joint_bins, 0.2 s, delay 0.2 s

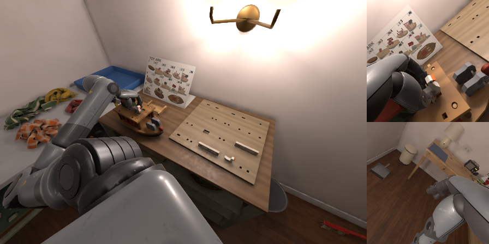R joints 82 120 -67 119 -101 95 -95, 421 -437 340, 0 0 -100, 36 -93 0, 96, tips 17 -13 122, 29 106 123, 6 107 125, -18 107 121. L joints -47 35 62 124 73 -73 -11, 229 630 176, 5 1 -100, -96 -28 -5, 8, tips 17 -36 123, 25 -60 124, 6 -59 125, -13 -42 57. Torso joints 657. Base. Head 52 46. Camera 100 63 613, 43 55 -72, 78 -62 0

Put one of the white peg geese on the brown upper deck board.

128 128 128 128 128 128 128 255 128 128 128 128 128 128 128 128 128 128 128 128 128 127 126 128 127 129 127 0 128 128 128 128 128 128 128 128 128 128 128 128 128 128 128 128 128 128
